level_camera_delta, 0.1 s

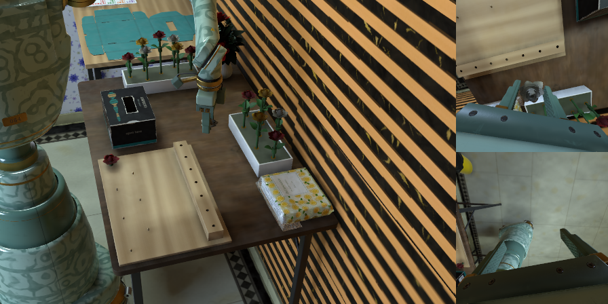R -632 757 746, 0 100 0, -83 0 -55, 110. L -23 861 1206, 0 100 0, 16 0 99, 46. Base. Camera 1040, 2 62 78, 100 -4 0

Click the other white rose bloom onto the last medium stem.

R500500500 L527488547500499500488 B500500500
